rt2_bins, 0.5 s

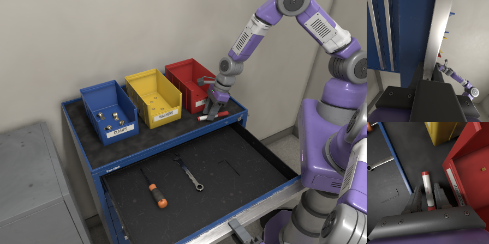R 500 -100 131, 29 18 -94, 53 -85 0, 34. L 334 339 64, 71 -71 0, 0 0 100, 24. Camera 355 832 866, 20 -74 -64, -97 -26 0

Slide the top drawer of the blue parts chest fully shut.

0 110 128 172 128 128 128 163 181 75 128 128 128 128 255
